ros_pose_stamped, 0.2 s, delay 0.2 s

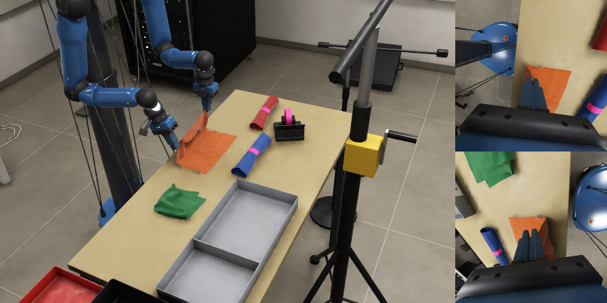R 384 -179 104, 36 9 -93, -93 1 -36, 5. L 379 82 122, -4 0 -100, 100 0 -4, 2. Base. Camera 1289 -1346 1165, -40 69 -60, 89 46 -6
right_pose: {position: {x: 0.3840, y: -0.1789, z: 0.1041}, orientation: {x: -0.698, y: 0.691, z: -0.099, w: 0.161}}
right_gripper: {position: 0.0053}
left_pose: {position: {x: 0.3790, y: 0.0824, z: 0.1224}, orientation: {x: -0.708, y: -0.706, z: 0.013, w: 0.014}}
left_gripper: {position: 0.0019}
base: {forward: 0.0000, left: 0.0000, turn_left: 0.000}

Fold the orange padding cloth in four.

right_pose: {position: {x: 0.4147, y: -0.1766, z: 0.0954}, orientation: {x: -0.696, y: 0.678, z: -0.101, w: 0.214}}
right_gripper: {position: 0.0001}
left_pose: {position: {x: 0.4106, y: 0.0849, z: 0.1103}, orientation: {x: -0.707, y: -0.705, z: 0.036, w: 0.040}}
left_gripper: {position: 0.0003}
base: {forward: 0.0000, left: -0.0001, turn_left: 0.000}
